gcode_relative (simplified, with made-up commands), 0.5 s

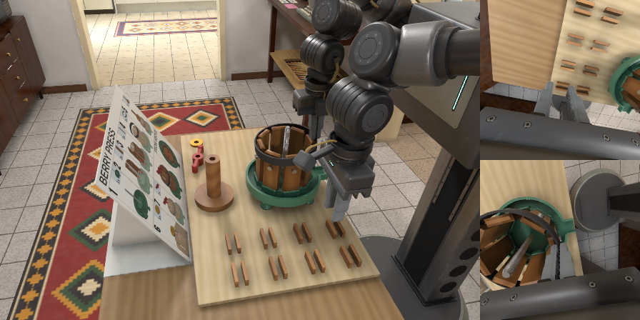R 407 -33 190, -7 -1 -100, -100 0 7, 3. L 481 256 216, 0 0 -100, 0 -100 0, 24. Base. Camera 741 681 672, -15 -79 -60, -98 19 1

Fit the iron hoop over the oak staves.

T1 G91 G1 X0.5 Y0.2 Z-1.4 A0.0 B0.4 C0.0 S16.1
